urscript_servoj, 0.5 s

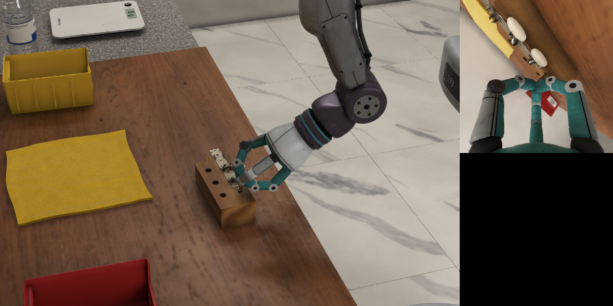R joints 10 70 133 -75 -118, 465 -67 61, 78 -13 -62, -14 92 -37, 1, tips 0 -8 111, 4 3 109, -7 4 111. Torso joints 682. Camera 735 823 762, -23 -79 -57, -96 28 -1
servoj([0.1659, 1.2267, 2.3148, -1.3053, -2.0614])
rq_move(252)
set_thumb([0.000, -0.008, 0.111])
set_index([0.004, 0.003, 0.109])
set_middle([-0.007, 0.004, 0.111])
set_torso([0.682])

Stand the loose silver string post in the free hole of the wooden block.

servoj([0.1699, 1.2434, 2.3015, -1.3114, -2.0914])
rq_move(255)
set_thumb([0.000, -0.006, 0.109])
set_index([0.003, 0.002, 0.108])
set_middle([-0.004, 0.002, 0.109])
